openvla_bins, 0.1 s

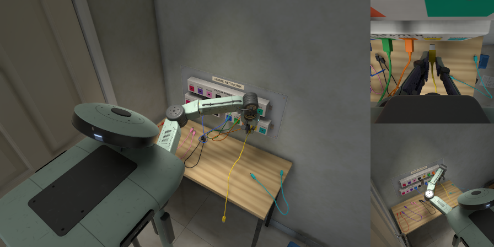R 356 37 1342, 20 56 80, 81 37 -46, 15. Base. Camera 1123, -6 -76 -65

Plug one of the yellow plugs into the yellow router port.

130 126 130 129 128 128 0 128 128 128
